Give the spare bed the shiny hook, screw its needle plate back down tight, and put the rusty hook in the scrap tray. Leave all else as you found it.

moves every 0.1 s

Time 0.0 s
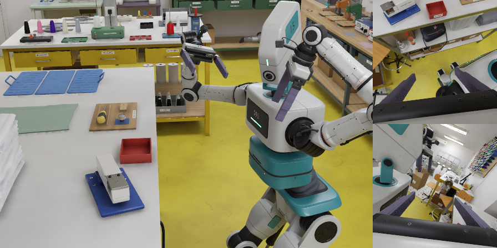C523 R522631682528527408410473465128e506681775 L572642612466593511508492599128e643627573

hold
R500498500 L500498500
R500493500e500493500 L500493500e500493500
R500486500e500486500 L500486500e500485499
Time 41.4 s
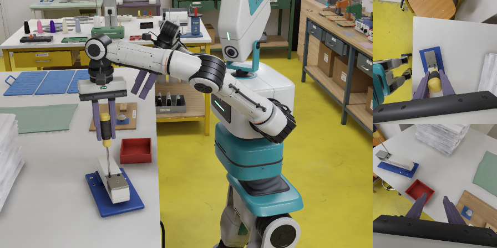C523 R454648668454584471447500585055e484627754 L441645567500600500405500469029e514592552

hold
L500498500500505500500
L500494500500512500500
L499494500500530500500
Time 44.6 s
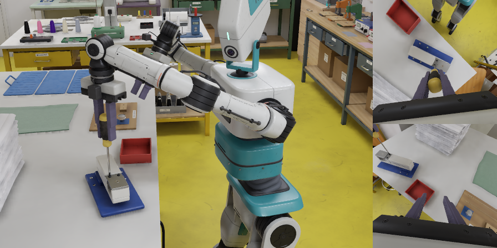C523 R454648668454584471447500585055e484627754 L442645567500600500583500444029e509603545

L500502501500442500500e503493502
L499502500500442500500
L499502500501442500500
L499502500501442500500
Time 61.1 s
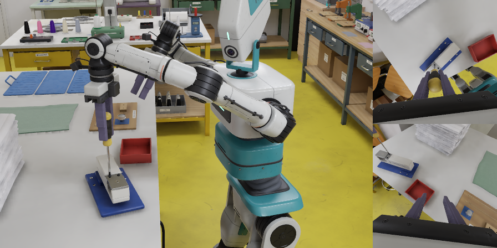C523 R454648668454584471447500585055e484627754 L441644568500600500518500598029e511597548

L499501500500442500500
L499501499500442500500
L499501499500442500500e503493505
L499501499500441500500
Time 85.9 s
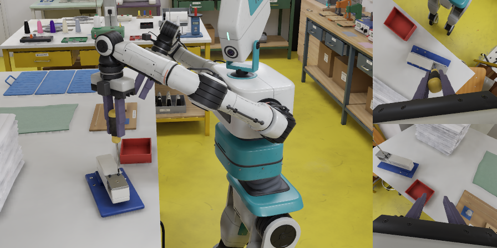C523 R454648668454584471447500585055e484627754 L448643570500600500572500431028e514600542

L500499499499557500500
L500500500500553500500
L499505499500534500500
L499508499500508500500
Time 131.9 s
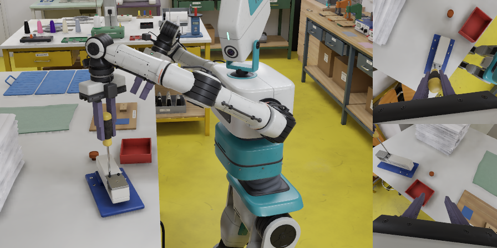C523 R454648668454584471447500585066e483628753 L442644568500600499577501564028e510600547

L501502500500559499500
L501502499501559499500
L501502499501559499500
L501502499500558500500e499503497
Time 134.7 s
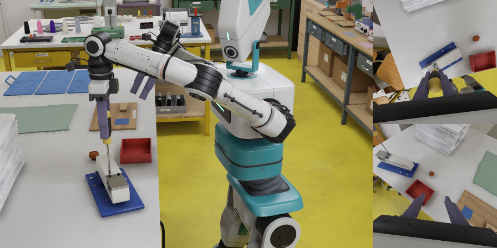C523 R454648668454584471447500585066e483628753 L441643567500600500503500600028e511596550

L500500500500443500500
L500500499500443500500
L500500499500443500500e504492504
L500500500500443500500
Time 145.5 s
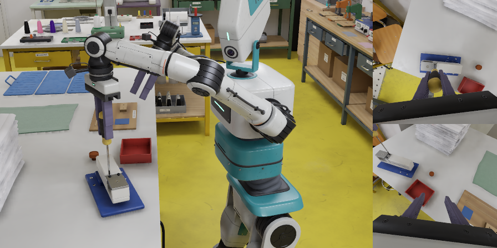C523 R454648668454584471447500585066e483628753 L441643567500600500442500582028e513594551

L500499500500442500500
L501500500500443499500
L501500500500443500500
L501500500500443500500
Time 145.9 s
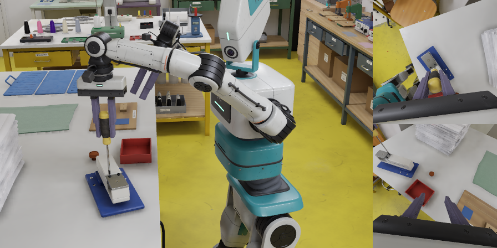C523 R454648668454584471447500585066e483628753 L441643567500600499400500498028e514591553

L501500500500443500500
L501500500501446500500
L500504500501466500500
L500507500500492500500
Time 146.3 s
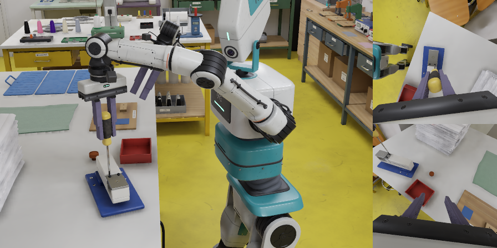C523 R454648668454584471447500585066e483628753 L442644567500600500420500440028e515590555

L500505499500523500500
L499502500500546500500
L499502500500556500500
L499502500500559500500
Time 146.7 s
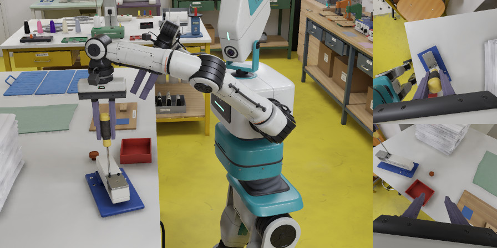C523 R454648668454584471447500585066e483628753 L441644567500600500400500503028e514592552

L499502500500559500500
L499502500500559500500
L499502500500559500500e498504496
L500502500500559500500
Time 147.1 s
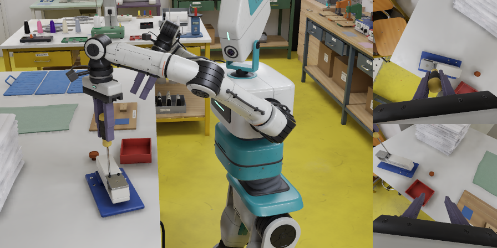C523 R454648668454584471447500585066e483628753 L441644567500600500439500579028e512595551

L500502500500559500500
L500502500500559500500
L500502500500559500500
L500502500500559500500e498505497
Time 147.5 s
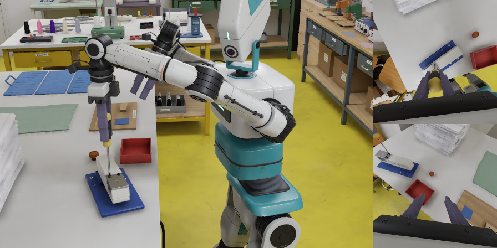C523 R454648668454584471447500585066e483628753 L441645568500600500522501598028e511597548

L500502500500559500500
L500502500500559500500
L500502500500559500500
L500502500500559500500
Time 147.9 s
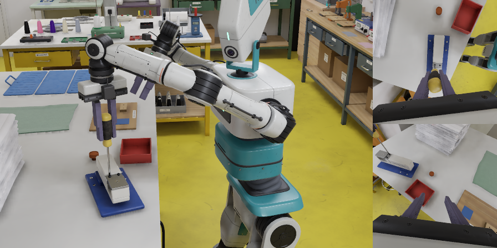C523 R454648668454584471447500585066e483628753 L442645568500600500589501545028e511599547

L500502500500559500500e498504497
L500502500500559500500
L500502500500559500500
L500502500500559499500
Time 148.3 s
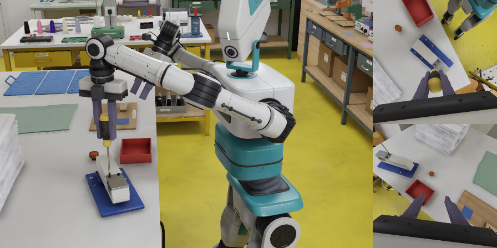C523 R454648668454584471447500585066e483628753 L442645568500600500592500460028e510601546

L500502499500559499500
L500502499500555500500
L500502499500534500500
L500502500500513500500
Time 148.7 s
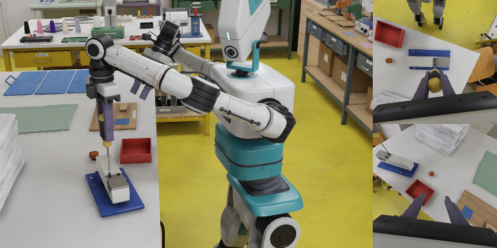C523 R454648668454584471447500585066e483628753 L442645567500600500551500414028e509604545

hold
hold
L500498500500496499500
L500494500500489499500
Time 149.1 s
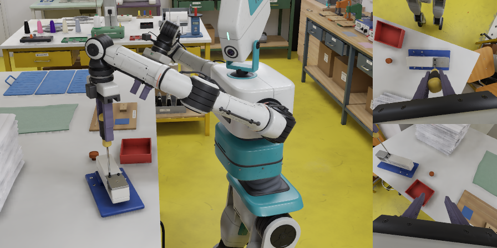C523 R454648668454584471447500585066e483628753 L442644567500600500554500416028e509604545

L500494500500471500500e502492505
L500497501500452500500
L500499500500444500500
L499500500500443501500
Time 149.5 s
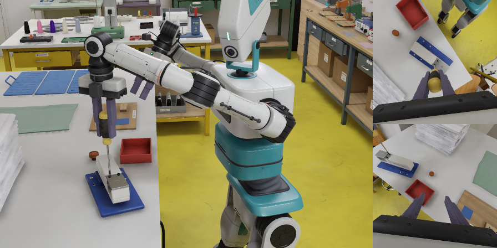C523 R454648668454584471447500585066e483628753 L442643567501600500592499461028e509601547

L499500501501443501500
L500500500501443500500
L499499499501443500500e502493504
L499499500500443500500
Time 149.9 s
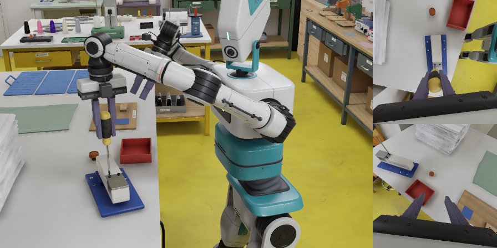C523 R454648668454584471447500585066e483628753 L441643567500600500585500553028e510599548

L500499501500442500500
L500500500500442500500
L499500499500443500500
L499500499500443500500
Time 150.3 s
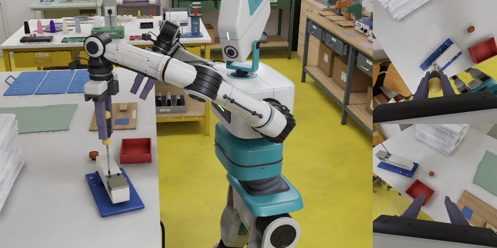C523 R454648668454584471447500585066e483628753 L441643567500600500525500597028e511597549

L500500500500443500500e504493504
L501500500500442500500
L500499500500442500500
L500500499500443500500
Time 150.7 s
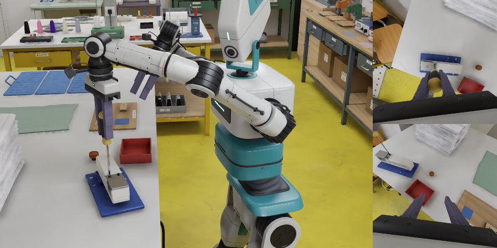C523 R454648668454584471447500585066e483628753 L441643567500600500433500575028e512595551

L500500499500443500500
L501499500500443500500
L501499500500443500500e504492506
L501500500500442500500
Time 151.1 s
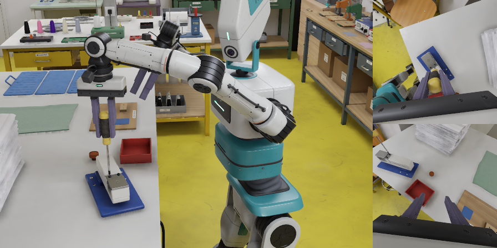C523 R454648668454584471447500585066e483628753 L441643567500600500400500498028e513592553

L501500500500442500500
L501500500500447500500e501499500
L500503500500467500500
L500508499501492500500
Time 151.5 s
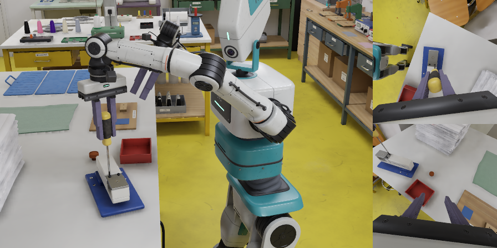C523 R454648668454584471447500585066e483628753 L442644567500600499419500441028e514591553

L500506500501522500500
L500502500500546500500
L499502500499557500500
L499502500500559500500
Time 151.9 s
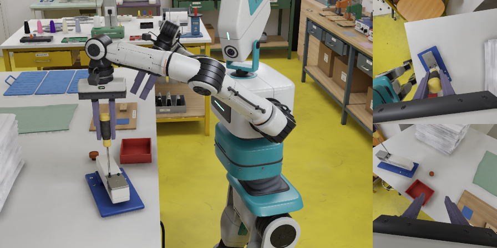C523 R454648668454584471447500585066e483628753 L441645567500600499400500503028e513593551

L499502500500559500500e498505497
L499502500500559500500
L499502500500559500500
L499502500500559500500e498504496
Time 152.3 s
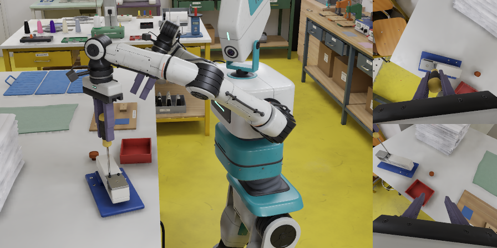C523 R454648668454584471447500585066e483628753 L441645567500600500430500572028e512596550

L500502500500559500500
L500502500500559500500
L500502500500559500500
L500502500500559500500
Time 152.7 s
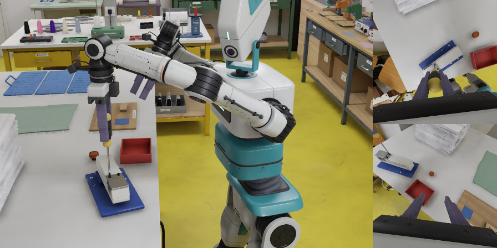C523 R454648668454584471447500585066e483628753 L441645567500600500511500599028e511598548

L500502500500559500500
L500502500500559500500
L500502500500559500500e499504498
L500502500500559500500
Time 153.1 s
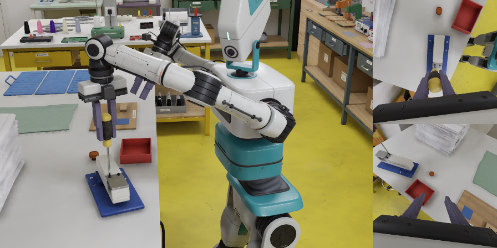C523 R454648668454584471447500585066e483628753 L442645568500600500589500546028e510600547

L500502500500559500500
L500502500500559500500
L500502500500559500500
L500502500500559500500
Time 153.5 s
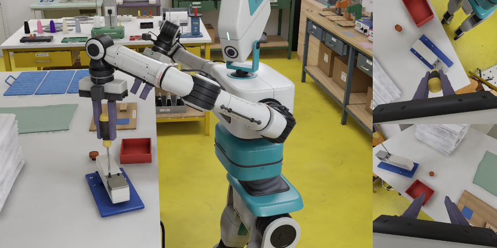C523 R454648668454584471447500585066e483628753 L442645568500600499592500461028e509602546

L500502499500559499500
L500502499500555499500e499503499
L500502500500535500500
L500502500500513500500
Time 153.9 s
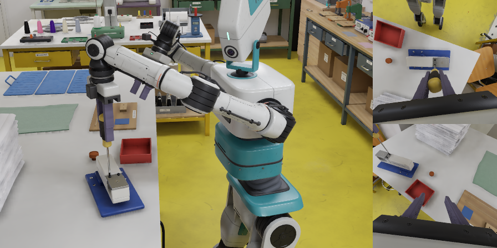C523 R454648668454584471447500585066e483628753 L442645567499600500551500414028e509604545

hold
hold
L500498500500497499500
L500494500500489500500
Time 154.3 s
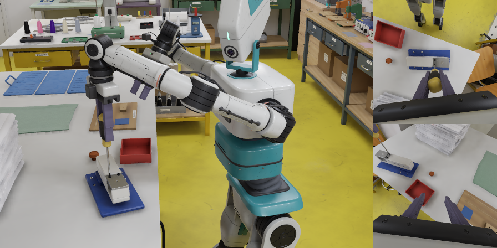C523 R454648668454584471447500585066e483628753 L442645567500600500552500415028e509604546

L500494501500471500500
L500497501500453500500
L500499500500444500500
L499500500500443500500
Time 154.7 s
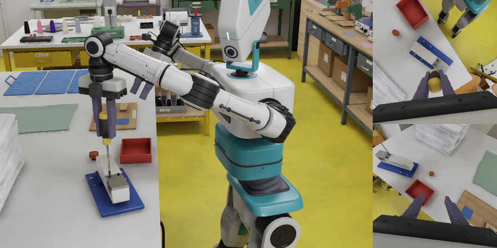C523 R454648668454584471447500585066e483628753 L442643567500600499596500471028e509602547

L500500500501443500500e503494502
L500500500501443500500
L499499500500443500500
L499500500500442500500
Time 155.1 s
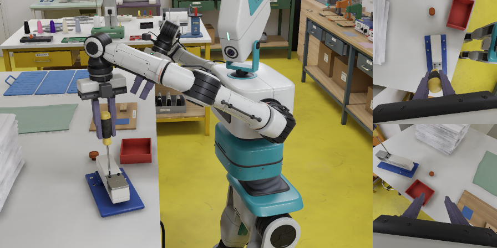C523 R454648668454584471447500585066e483628753 L441643568501600500585500553028e510600548

L499500500500442501500
L500499500500443500500
L500499500500443500500e503493504
L500500500500443500500
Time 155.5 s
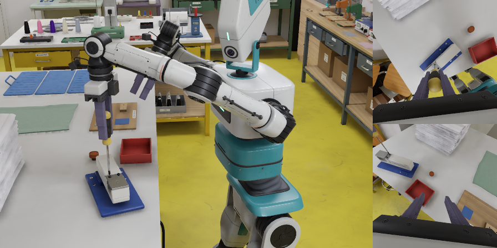C523 R454648668454584471447500585066e483628753 L441643567500600500514500599028e511598549

L500500499500442500500
L500500499500442500500
L500500499500443500500
L500499500500443500500e505493504
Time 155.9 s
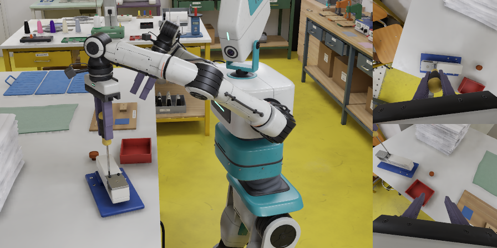C523 R454648668454584471447500585066e483628753 L441643567500600500434500575028e512596550

L501499500500443500500
L501500500500443500500
L500500500501442500500
L500500500501442500500
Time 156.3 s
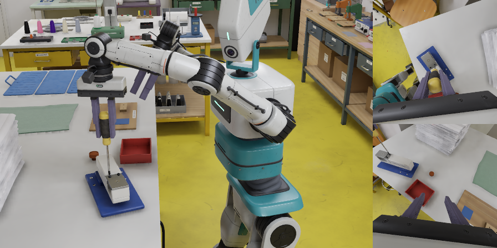C523 R454648668454584471447500585066e483628753 L441643567500600500400500497028e513593552

L501499500500443500500e504492507
L501500500500447500500
L501504500500467500500
L500507500500492499500
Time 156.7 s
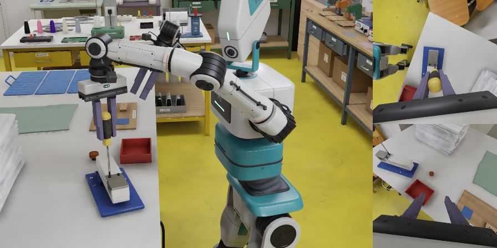C523 R454648668454584471447500585066e483628753 L442644567500600500420500441028e515591553

L499505500500522500500
L500503500500545500500
L500502500500555500500
L499502499500557500500
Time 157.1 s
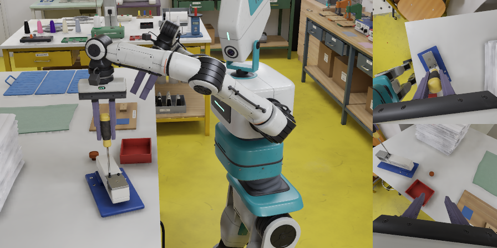C523 R454648668454584471447500585066e483628753 L442645567500600500400500501028e514593551

L499502499500558500500
L499502500500558500500e498505496
L499502500500558500500
L499502500500558500500
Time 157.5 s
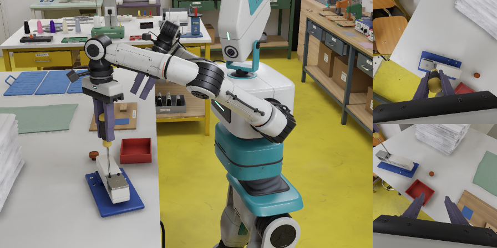C523 R454648668454584471447500585066e483628753 L441645567500600500436500577028e512595550

L500502500500558500500
L500502500500557500500
L500502500500557500500
L500502500500558500500
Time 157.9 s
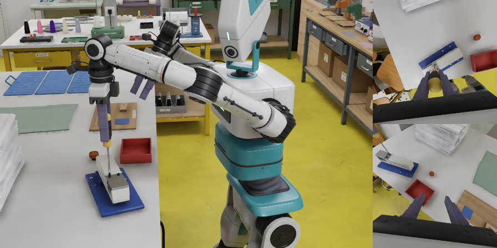C523 R454648668454584471447500585066e483628753 L441645568500600500515500599028e511598548

L500502500500558500500e499504497
L500502500500555500500
L500502500500535500500
L499502500500514500500
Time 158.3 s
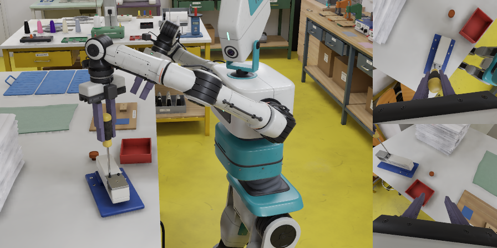C523 R454648668454584471447500585066e483628753 L442645568500600500569500573028e510600547

hold
hold
L500502500500516500500
L500502500500529500500
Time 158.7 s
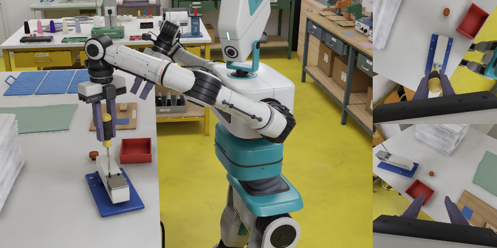C523 R454648668454584471447500585066e483628753 L441645568500600500575500567028e510600547

L500502500500534500500
L500502500500532500500
L500502500500521500500
L500502500500510500500
